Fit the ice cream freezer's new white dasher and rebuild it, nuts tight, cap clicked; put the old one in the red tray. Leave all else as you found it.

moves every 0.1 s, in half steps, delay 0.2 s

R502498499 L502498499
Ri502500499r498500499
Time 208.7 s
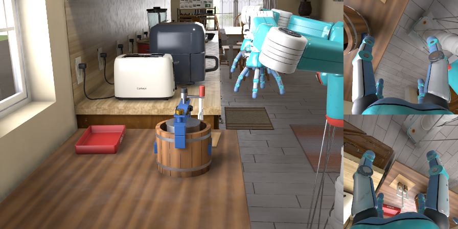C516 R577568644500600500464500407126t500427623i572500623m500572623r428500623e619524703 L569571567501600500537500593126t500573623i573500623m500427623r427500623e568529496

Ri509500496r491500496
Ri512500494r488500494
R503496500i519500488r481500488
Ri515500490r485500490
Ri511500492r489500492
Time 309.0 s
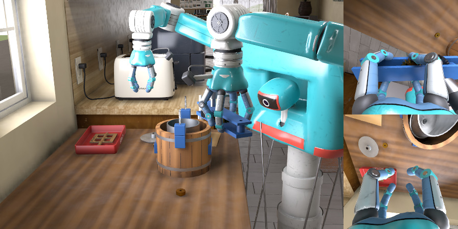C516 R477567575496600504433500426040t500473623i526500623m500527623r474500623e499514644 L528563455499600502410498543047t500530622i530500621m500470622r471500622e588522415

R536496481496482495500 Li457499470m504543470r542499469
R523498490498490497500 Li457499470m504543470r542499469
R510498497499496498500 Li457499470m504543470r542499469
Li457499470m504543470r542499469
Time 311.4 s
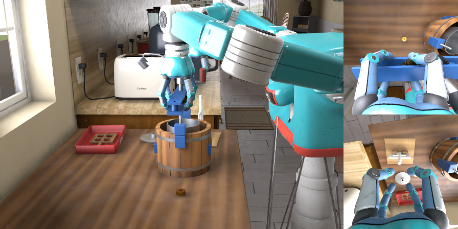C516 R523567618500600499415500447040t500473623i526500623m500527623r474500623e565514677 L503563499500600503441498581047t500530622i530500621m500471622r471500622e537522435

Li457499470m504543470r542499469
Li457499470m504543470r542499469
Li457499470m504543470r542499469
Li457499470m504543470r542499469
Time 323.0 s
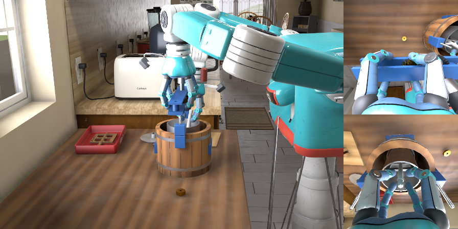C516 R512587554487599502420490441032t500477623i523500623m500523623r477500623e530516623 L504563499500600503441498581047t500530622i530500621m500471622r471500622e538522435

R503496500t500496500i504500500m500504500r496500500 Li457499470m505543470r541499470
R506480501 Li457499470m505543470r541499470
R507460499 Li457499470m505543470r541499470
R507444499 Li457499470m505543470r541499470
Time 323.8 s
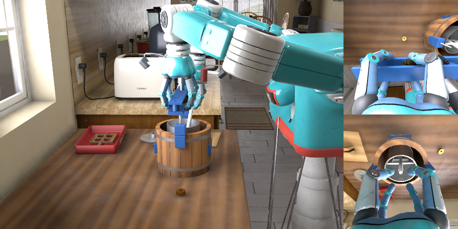C516 R513575554487599502420490441042t500473623i527500623m500527623r473500623e532511624 L504563499500600503441498581047t500530622i530500621m500471622r471500622e538522435

R465470579 Li457499470m505543470r541499470
R460488591500498497500 Li457499470m505543470r541499470
R461494592500498497500 Li457499470m505543470r541499470
R463498591500498497500 Li457499470m505543470r541499470
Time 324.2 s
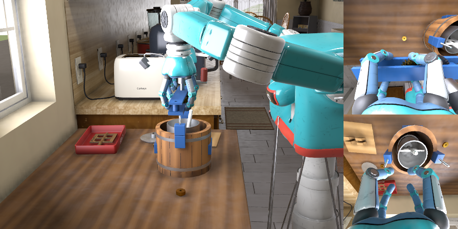C516 R506565568489599501421492439044t500472623i528500623m500529623r472500623e536507634 L504563499500600503441498581047t500530622i530500621m500471622r471500622e538523435

R463498591500496497500e521510555 Li457499470m505543470r541499470
R461498592 Li457499470m505543470r541499470
R460496591500498497500 Li457499470m505543470r541499470
R460498591500498497500 Li457499470m505543470r541499470
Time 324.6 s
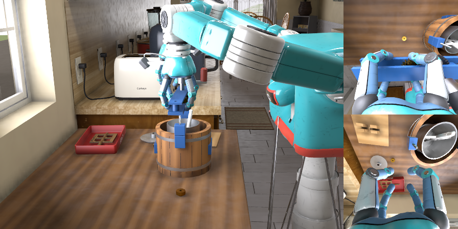C516 R495565591491600501423494437044t500472623i528500623m500529623r471500623e541511650 L504563499500600503441498581047t500530622i530500621m500471622r471500622e538522435

R461498590500498497500 Li457499470m505543470r541499470
R463504591500496497500 Li457499470m505543470r541499470
R464514587500496497500e510514523 Li457499470m505543470r541499470
R470540572500498497500 Li457499470m505543470r541499470
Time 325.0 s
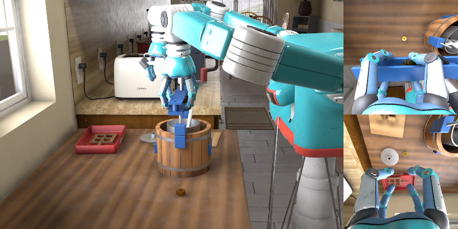C516 R486565611494600500424496435044t500472623i528500623m500529623r471500623e544515658 L504563499500600503441498581047t500530622i530500621m500471622r471500622e538523435

R477566551500496497500 Li457499470m505543470r541499470
R488584530 Li457499470m505543470r541499470
R497592510502498499500 Li457499470m505543470r541499470
R503596500500496497500 Li457499470m505543470r541499470
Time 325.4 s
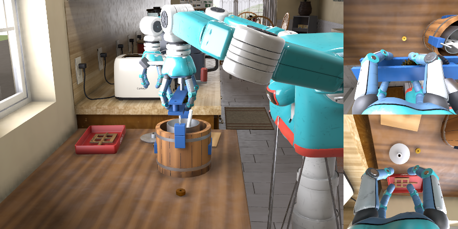C516 R480576623497600500425498434044t500472623i528500623m500529623r471500623e544520661 L504563499500600503441498581047t500530622i530500621m500471622r471500622e538522435

R503596500e488540497 Li457499470m505543470r541499470
R501592502499498498500 Li457499470m505543470r541499470
R503584500 Li457499470m505543470r541499470
R504564499500498500500 Li457499470m505543470r541499470
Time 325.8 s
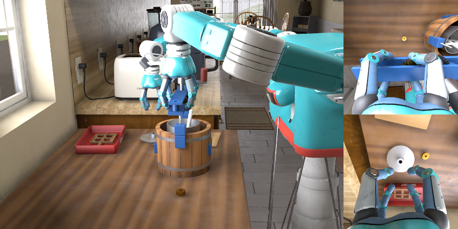C516 R480599623499600500427499432044t500472623i528500623m500529623r471500623e542529661 L504563499500600503441498581047t500530622i530500621m500471622r471500622e538523435

R503542500502498499500 Li457499470m505543470r541499470
R503520500 Li457499470m505543470r541499470
Li457499470m505543470r541499470
Li457499470m505543470r541499470
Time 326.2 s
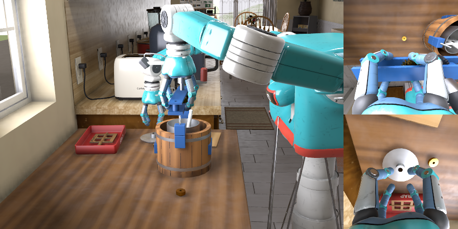C516 R480612623500600501428500431044t500472623i528500623m500529623r471500623e540537660 L504563499500600503441498581047t500530622i530500621m500471622r471500622e538523435

R503496500 Li457499470m505543470r541499470
Li457499470m505543470r541499470
Li457499470m505543470r541499470
R502498499m500499500 Li457499470m505543470r541499470
R501512502t500504499i495500499m500494498r505500499 Li457499470m505543470r541499470
R501528502t500501500i499500500m500499500r501500500 Li457499470m505543470r541499470
R501538502 Li457499470m505543470r541499470
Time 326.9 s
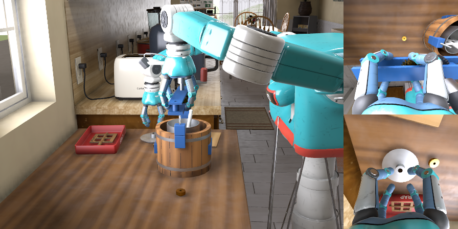C516 R480613623500600501427500431044t500472623i528500623m500529623r472500623e540538660 L504563499500600503441498581047t500530622i530500621m500471622r471500622e538523435

R501538502t500502501i499500501m500499501r502500501 Li457499470m505543470r541499470
R503534500t500503499i495500499m500495499r505500499 Li457499470m505543470r541499470
R503526500t500502500i498500500m500498500r502500500 Li457499470m505543470r541499470
R503514500m500499500 Li457499470m505543470r540499470
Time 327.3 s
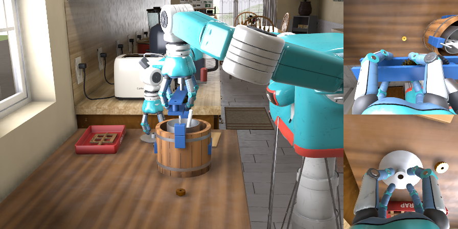C516 R480621624500600501427500431039t500474623i526500623m500527623r474500623e539542659 L504563499500600503441498581047t500530622i530500621m500471622r471500622e538523435

Li457499470m505543470r540499470
Li457499470m505543470r540499470
Rt500503500i498500500m500497500r503500500 Li457499470m505543470r540499470
Rt500504500i496500500m500495500r504500500 Li457499470m505543470r540499470
Rt500504500r504500500 Li457499470m505543470r540499470
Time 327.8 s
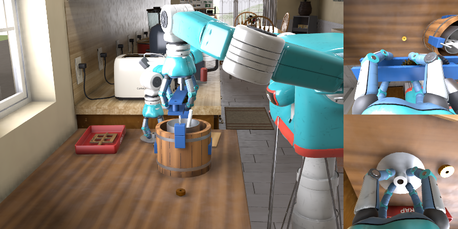C516 R480624623500600501427500431035t500476623i524500623m500524623r476500623e538545659 L504563499500600503441498581047t500530622i530500621m500471622r471500621e538523435

R503498500t500504500i496500500m500495500r505500500 Li457499470m505543470r540499471
Rt500504500i496500500m500495500r505500500e498496497 Li457499470m505543470r540499471
Rt500499500i496500500r505500500 Li457499470m505543470r540499471
Rt500502499i498500499m500497499r503500499 Li457499470m505543470r540499471
